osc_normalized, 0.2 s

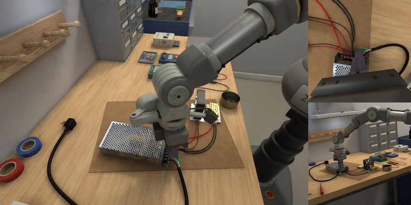R 661 -140 937, -1 10 -99, 37 92 9, 0. Camera 835 38 1360, -39 -61 -69, -84 55 -1

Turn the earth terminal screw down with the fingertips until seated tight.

[0.032, 0.009, 0.003, -0.003, -0.008, -0.573, 1.00]
